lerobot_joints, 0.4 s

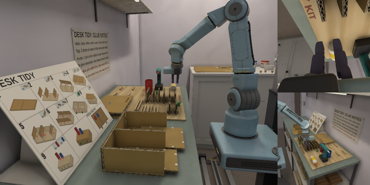R joints 71 7 48 124 -37 56 -115, 375 -193 957, 1 -22 -98, 100 3 0, 15. Torso joints 404. Base. Camera 381 976 1205, 18 -95 -26, -98 -18 -3
{"j1.pos": 70.6, "j2.pos": 6.7, "j3.pos": 48.2, "j4.pos": 124.2, "j5.pos": -37.0, "j6.pos": 56.0, "j7.pos": -115.1, "grip.pos": 21, "t1.pos": 404.5, "forward.pos": 0.0, "left.pos": 0.0, "turn_left.pos": 0.0}

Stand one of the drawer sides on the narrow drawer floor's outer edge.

{"j1.pos": 73.1, "j2.pos": 7.2, "j3.pos": 50.4, "j4.pos": 123.0, "j5.pos": -24.4, "j6.pos": 60.9, "j7.pos": -126.1, "grip.pos": 21, "t1.pos": 404.5, "forward.pos": 0.0, "left.pos": -0.1, "turn_left.pos": 0.0}
